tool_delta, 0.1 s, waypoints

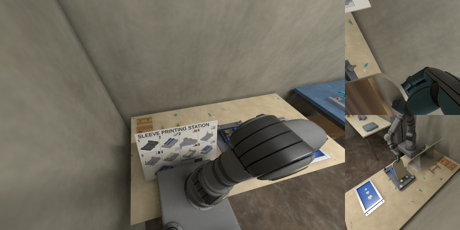R 429 473 330, 26 91 33, -28 -26 93, 4, tips 13 32 103, 18 49 104, 4 49 105. Base. Camera 737, 0 77 64, 100 0 0

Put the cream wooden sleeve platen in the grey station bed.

R502483499493500503496t500515493i499489496m500495498 B500500500
